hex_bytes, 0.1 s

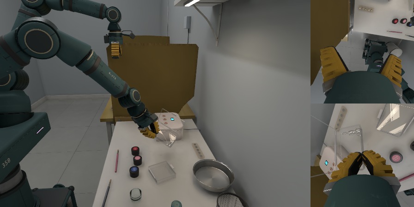R -9 409 676, 48 87 11, -52 38 -76, 0. L -199 118 953, 0 100 0, 7 0 -100, 87. Camera 534, 0 37 93, 100 0 0

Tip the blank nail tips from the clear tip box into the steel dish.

92080587D8658158A6FFF8007FF800800800800009
